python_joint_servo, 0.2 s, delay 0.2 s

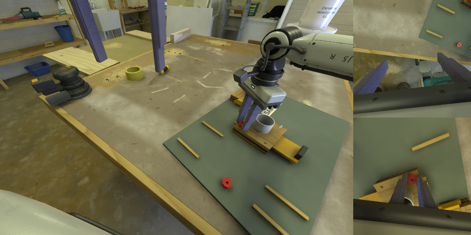R joints 104 15 -104 69 -74 86 -68, 547 -78 945, 0 0 -100, 86 50 0, 24. L joints 154 37 -122 93 -42 101 -134, 384 215 1190, 0 0 -100, 0 -100 0, 128. Torso joints 327. Base. Camera 147 27 1300, 68 24 -69, 33 -94 0
right.servo_j([1.815, 0.261, -1.810, 1.207, -1.290, 1.494, -1.191])
right.gripper.move(0.024)
left.servo_j([2.689, 0.650, -2.133, 1.627, -0.737, 1.759, -2.339])
left.gripper.move(0.128)
torso.move(0.327)
base.move(0.000, 0.000, 0.000)

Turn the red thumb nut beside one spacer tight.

right.servo_j([1.856, 0.244, -1.885, 1.196, -1.225, 1.456, -0.249])
right.gripper.move(0.000)
left.servo_j([2.688, 0.650, -2.133, 1.625, -0.737, 1.759, -2.340])
